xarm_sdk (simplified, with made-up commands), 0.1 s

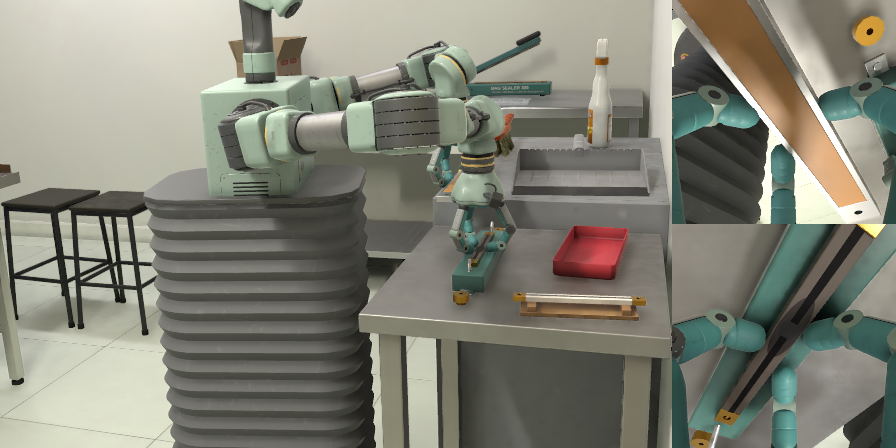R 448 -185 32, 0 0 -100, -98 22 0, 30, tips 0 -22 133, 20 11 133, -20 12 133. L 410 33 105, 0 0 -100, 97 -23 0, 40, tips 0 33 134, 22 -13 132, -22 -13 132. Base. Camera 377 -1649 483, -12 96 -26, 99 11 -5
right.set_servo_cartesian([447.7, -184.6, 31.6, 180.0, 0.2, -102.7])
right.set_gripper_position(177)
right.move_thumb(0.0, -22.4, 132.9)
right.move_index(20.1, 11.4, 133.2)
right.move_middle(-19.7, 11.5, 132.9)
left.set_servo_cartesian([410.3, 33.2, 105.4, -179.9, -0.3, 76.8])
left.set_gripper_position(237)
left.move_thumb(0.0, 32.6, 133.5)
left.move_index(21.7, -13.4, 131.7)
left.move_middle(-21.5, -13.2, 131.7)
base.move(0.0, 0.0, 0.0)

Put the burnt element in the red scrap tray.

right.set_servo_cartesian([448.1, -184.7, 29.2, 179.9, 0.2, -102.9])
right.set_gripper_position(134)
right.move_thumb(0.0, -23.4, 131.9)
right.move_index(18.1, 10.4, 132.2)
right.move_middle(-18.7, 10.5, 131.9)
left.set_servo_cartesian([410.2, 33.2, 106.3, -180.0, -0.3, 76.8])
left.set_gripper_position(145)
left.move_thumb(0.0, 21.9, 128.2)
left.move_index(18.4, -4.8, 128.3)
left.move_middle(-18.2, -4.6, 128.3)
base.move(0.1, 0.0, 0.0)
